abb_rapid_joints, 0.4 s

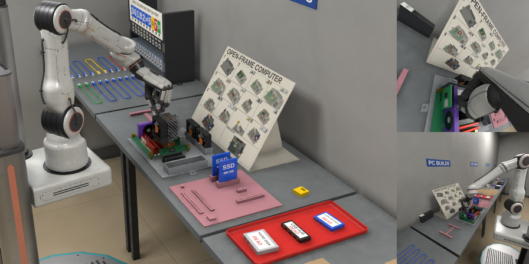R joints -27 -5 130 -65 66 69, 478 60 919, -11 -16 -98, 80 -60 1, 0, tips 18 57 176, 24 70 177, 9 65 87, -14 61 78, -32 60 71. Torso joints 434. Base. Camera -630 -1909 1888, 50 76 -42, 84 -55 0
MoveAbsJ [-26.6,-5.4,130.1,-65.4,66.2,69.4], vmax, fine, tool0;
g_MoveTo 0.0;
Set_thumb [18.1,57.1,175.7];
Set_index [24.1,70.1,177.4];
Set_middle [9.0,64.5,86.8];
Set_ring [-14.0,60.9,77.8];
Set_little [-31.7,60.4,70.8];
Set_torso [434.2];
Set_base [0.0,0.0,0.0];

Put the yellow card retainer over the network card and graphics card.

MoveAbsJ [-26.6,-7.7,128.0,-64.6,70.0,64.3], vmax, fine, tool0;
Set_thumb [20.2,55.8,174.4];
Set_index [24.9,72.9,177.4];
Set_middle [9.0,66.3,84.4];
Set_ring [-15.1,63.5,75.2];
Set_little [-32.9,61.7,68.0];
Set_base [-0.1,-0.2,0.0];
